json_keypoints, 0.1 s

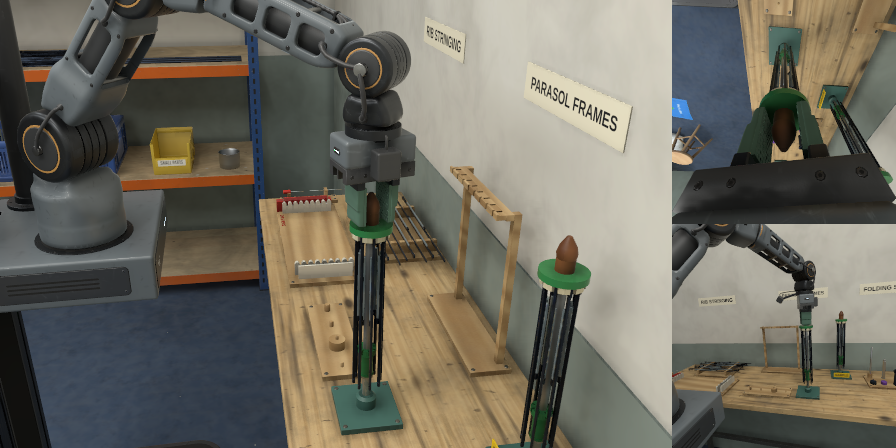R 482 -307 322, 0 -1 -100, 98 22 0, 30. Camera 296 -1070 654, 17 90 -41, 98 -18 0
{"arm": {"points": [482.6, -306.6, 442.4, 458.2, -312.8, 322.5, 506.5, -302.0, 322.3]}}

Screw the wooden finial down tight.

{"arm": {"points": [483.0, -307.4, 442.6, 463.1, -323.5, 322.7, 501.3, -291.9, 322.4]}}
